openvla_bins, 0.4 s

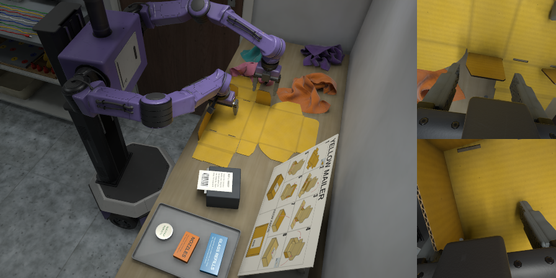R 68 -131 1353, 12 40 91, 94 26 -24, 94. L 240 -211 1336, -1 65 76, -94 -27 22, 77. Base. Camera 1766, 1 -64 -76

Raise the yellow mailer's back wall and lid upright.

128 128 128 128 128 128 255 118 133 139 128 128 128 209 128 128 128
